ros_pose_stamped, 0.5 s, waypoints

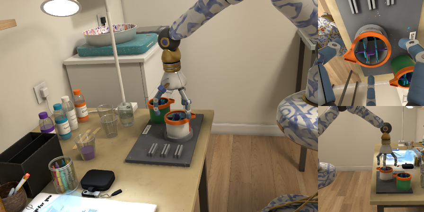R 564 -46 120, -1 0 -100, 56 -83 0, 117, tips 0 -66 146, 58 34 146, -57 33 146. Camera 560 893 566, 6 -91 -41, -99 -2 -11
pose: {position: {x: 0.5643, y: -0.0459, z: 0.1204}, orientation: {x: -0.955, y: -0.295, z: 0.005, w: 0.000}}
gripper: {position: 0.1171}
thumb: {thumb_x: 0.0000, thumb_y: -0.0665, thumb_z: 0.1458}
index: {index_x: 0.0584, index_y: 0.0337, index_z: 0.1463}
middle: {middle_x: -0.0568, middle_y: 0.0330, middle_z: 0.1464}

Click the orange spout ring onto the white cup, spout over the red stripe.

pose: {position: {x: 0.5656, y: -0.0463, z: 0.1951}, orientation: {x: -0.955, y: -0.296, z: 0.002, w: 0.001}}
gripper: {position: 0.1189}
thumb: {thumb_x: 0.0000, thumb_y: -0.0675, thumb_z: 0.1468}
index: {index_x: 0.0582, index_y: 0.0333, index_z: 0.1462}
middle: {middle_x: -0.0582, middle_y: 0.0334, middle_z: 0.1463}
